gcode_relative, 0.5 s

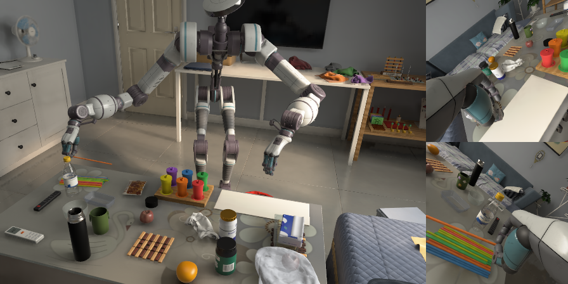R 514 -820 139, 10 -7 -99, 97 -21 11, 0, tips 24 48 133, 27 69 136, 9 55 84. L 799 209 219, 0 0 -100, -77 64 0, 21, tips 21 -37 153, 30 -79 155, 6 -79 155. Camera 2145 -167 967, -91 7 -41, 6 100 3

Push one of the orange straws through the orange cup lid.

T1 G91 G1 X15.7 Y56.8 Z68.8 A-15.0 B-5.1 C10.1 S0.1
T2 G91 G1 X0.0 Y0.0 Z0.0 A0.0 B0.0 C0.0 S21.7
